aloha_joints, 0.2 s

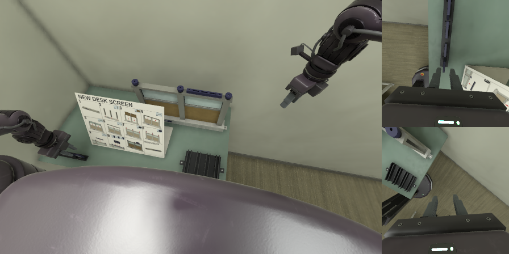R joints 123 45 -126 97 -76 21 96, 509 -268 357, 0 -1 -100, 65 -76 0, 38. L joints 84 98 -127 82 -47 6 -14, 237 626 95, -1 0 -100, 100 -1 -1, 22. Torso joints 939. Base. Camera 121 16 771, 47 9 -88, 19 -98 0
[1.460, 1.712, -2.212, 1.426, -0.829, 0.113, -0.252, 0.20, 2.154, 0.778, -2.201, 1.686, -1.333, 0.374, 1.682, 0.35, 0.939, 0.000, 0.000, 0.000]

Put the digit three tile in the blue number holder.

[1.433, 1.667, -2.257, 1.394, -0.759, 0.141, -0.221, 0.20, 2.154, 0.778, -2.201, 1.686, -1.333, 0.374, 1.682, 0.35, 0.939, 0.000, 0.000, 0.000]
